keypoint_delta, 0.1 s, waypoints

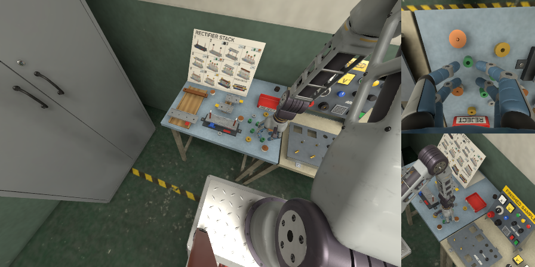R 341 638 345, 0 100 0, -93 0 36, 28, tips 18 -22 147, 18 22 147, -18 22 147, -18 -22 147. Camera 1502, 0 88 48, 100 0 0

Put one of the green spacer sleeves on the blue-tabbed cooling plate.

R501513502504500498495500502t500500500i500500500m500500500r500500500
